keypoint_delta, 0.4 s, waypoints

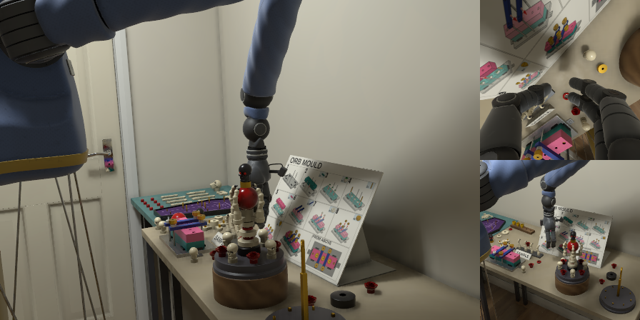R 36 395 1431, -1 100 0, -39 -1 -92, 31, tips 0 -27 176, 15 26 178, -15 26 178. Base. Camera 505, -1 15 99, 100 5 0

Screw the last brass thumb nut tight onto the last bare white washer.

R494518436462499507536500495t500500500i500500500m500500500 B500500500
